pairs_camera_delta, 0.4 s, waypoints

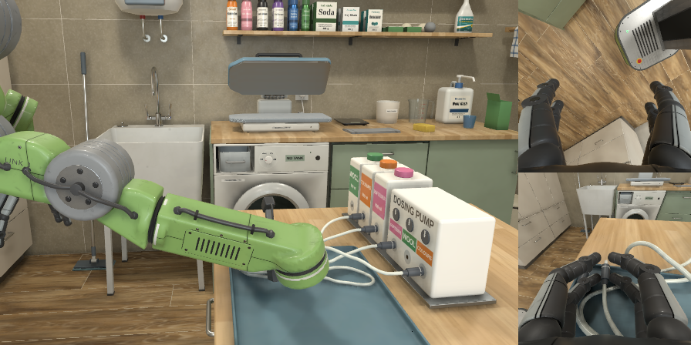R -12 146 873, -27 11 96, 96 -8 28, 9, tips 19 -12 147, 18 13 147, -18 15 147, -18 -14 147. L -495 122 956, -1 97 25, -58 20 -79, 126, tips 18 74 147, 18 -74 147, -18 -74 147, -18 74 147. Base. Camera 400, 1 -97 -26

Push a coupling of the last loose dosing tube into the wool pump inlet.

R: position x=+0 y=+0 z=+0 rotation rx=+0.1 ry=+0.1 rz=-0.1 grip=-9 thumb thumb_x=+0 thumb_y=+8 thumb_z=+0 index index_x=+0 index_y=-8 index_z=+0 middle middle_x=+0 middle_y=-1 middle_z=+0 ring ring_x=+0 ring_y=+0 ring_z=-1 | L: position x=+0 y=+0 z=+0 | base forward=+0 left=+0 turn_left=+0.0
